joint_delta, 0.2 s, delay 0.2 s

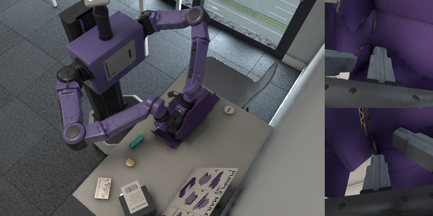R joints 89 39 94 110 -83 -89 96, 534 -60 68, 42 19 -89, -9 98 17, 0. L joints 120 22 52 95 -27 -47 57, 513 -14 44, 3 -50 -87, -1 87 -50, 0. Torso joints 615. Base. Camera 868 -528 1230, -34 39 -86, 74 67 1

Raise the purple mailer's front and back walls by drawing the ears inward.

R493493495484498503492500 L799581369729354481640500 T499
